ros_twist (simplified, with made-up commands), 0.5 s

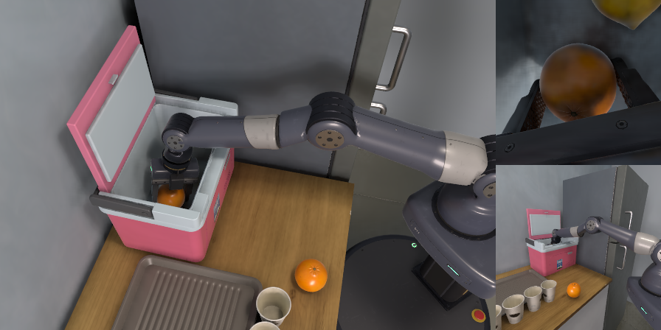R 634 -442 59, 26 1 -97, -92 32 -24, 71. Camera 809 231 1090, -31 -51 -80, -85 52 -1

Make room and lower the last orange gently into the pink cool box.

twist: {linear: {x: -0.024, y: -0.034, z: -0.006}, angular: {x: 0.00, y: 0.00, z: 0.00}}
gripper: {position: 0.068}
